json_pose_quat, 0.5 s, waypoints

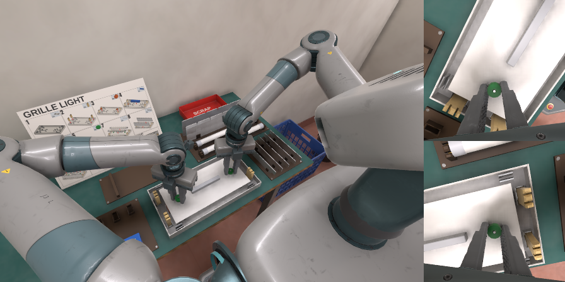R 424 -105 47, 0 0 -100, -34 -94 0, 23. L 417 115 47, 0 0 -100, -76 -64 0, 23. Base. Camera 54 221 734, 57 -37 -73, -51 -86 3
{"right": {"position": [0.424, -0.105, 0.047], "rotation": [0.000, -0.985, 0.173, 0.000], "gripper": 0.023}, "left": {"position": [0.417, 0.115, 0.047], "rotation": [0.000, 0.907, -0.421, 0.001], "gripper": 0.023}, "base": [0.000, 0.000, 0.000]}

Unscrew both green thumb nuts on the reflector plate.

{"right": {"rotation": [0.000, -0.908, -0.420, 0.001], "gripper": 0.013}, "left": {"rotation": [-0.001, 0.986, 0.167, 0.000], "gripper": 0.013}}
